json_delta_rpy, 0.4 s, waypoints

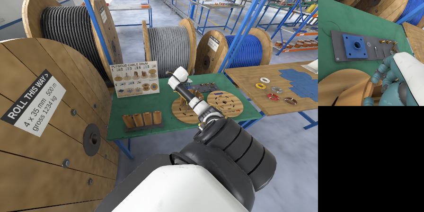R 400 -614 968, -11 -1 -99, 27 -96 -2, 15, tips 16 26 107, 17 66 108, 6 45 63, -10 43 56, -22 42 51. Base. Head -41 51. Camera 49 -56 1546, 47 -41 -78, -66 -76 0

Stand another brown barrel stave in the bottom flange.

{"arm": {"position": {"x": -3.2, "y": -0.6, "z": -2.1}, "rotation": {"roll": 0.2, "pitch": -1.4, "yaw": -1.0}, "grip": 0.01, "thumb": {"thumb_x": 0.6, "thumb_y": 15.8, "thumb_z": -8.0}, "index": {"index_x": 3.1, "index_y": -16.2, "index_z": -9.0}, "middle": {"middle_x": 0.0, "middle_y": 0.0, "middle_z": 0.4}, "ring": {"ring_x": 0.0, "ring_y": -0.8, "ring_z": 0.7}, "little": {"little_x": 0.4, "little_y": -0.1, "little_z": 0.3}}, "base": {"forward": 0.0, "left": -0.3, "turn_left": 0.0}}
